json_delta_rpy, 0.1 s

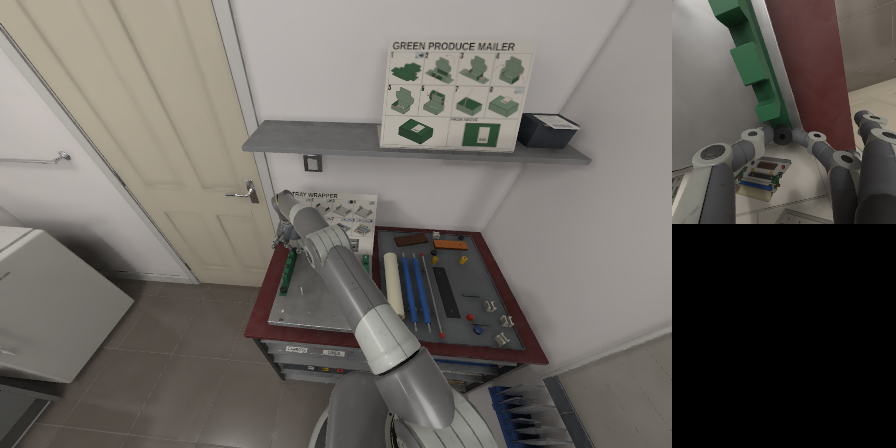R 687 433 66, 0 0 -100, 35 94 0, 22, tips 0 -25 175, 30 99 174, 0 20 177, -30 100 175. Base. Camera 22 165 891, 72 7 -69, 10 -99 0

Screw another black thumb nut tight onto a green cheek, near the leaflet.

{"arm": {"rotation": {"roll": 0.0, "pitch": -0.1, "yaw": 2.8}, "grip": 0.15, "thumb": {"thumb_x": 0.0, "thumb_y": -2.7, "thumb_z": 0.6}, "middle": {"middle_x": 0.0, "middle_y": 3.3, "middle_z": 1.1}}}
